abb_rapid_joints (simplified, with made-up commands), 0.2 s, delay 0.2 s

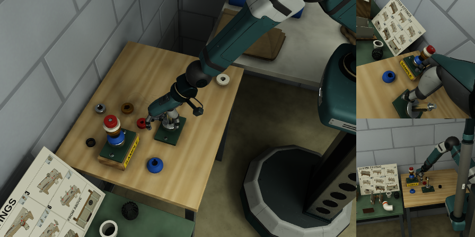R joints -31 44 99 0 7, 582 343 158, -3 7 -100, 90 43 0, 47, tips 15 4 125, 15 90 126, 6 43 74. Torso joints 721. Camera 299 850 1031, 23 -52 -82, -92 -39 -2
MoveAbsJ [-31.5,43.8,98.7,0.3,7.4], v10, fine, tool0;
g_MoveTo 47.5;
Set_thumb [15.4,4.1,124.6];
Set_index [15.4,89.6,125.6];
Set_middle [6.2,43.5,74.2];
Set_torso [720.6];

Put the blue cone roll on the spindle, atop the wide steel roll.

MoveAbsJ [-37.2,57.1,85.7,-0.4,-9.6], v300, fine, tool0;
g_MoveTo 47.1;
Set_thumb [15.4,4.4,124.6];
Set_index [15.5,89.5,125.7];
Set_middle [6.2,43.5,74.0];
